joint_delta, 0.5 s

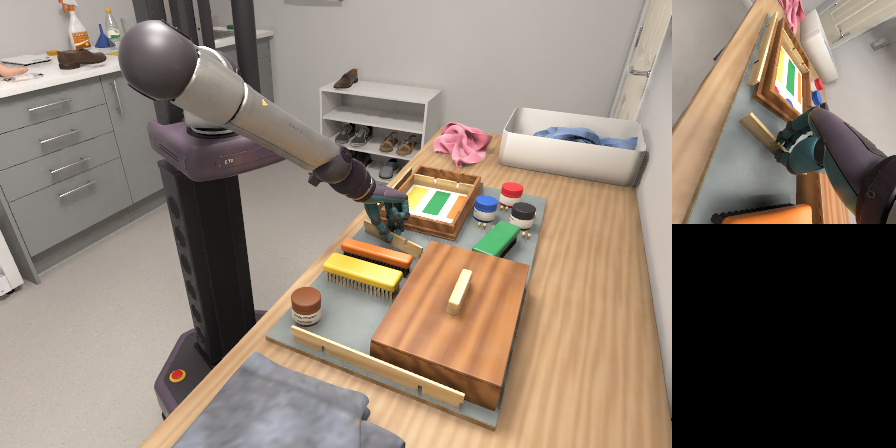R joints 36 74 55 125 -142 11 26, 397 215 840, 33 11 -94, -12 99 7, 0, tips 15 39 124, 23 54 125, 6 54 125, -10 40 62, -21 39 56. Torso joints 730. Base. Camera 963 -409 1359, -66 55 -51, 64 77 0

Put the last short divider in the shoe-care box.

R500462509510523485508499t502512495i499493497m500493497r500500496l500501497 B500500500
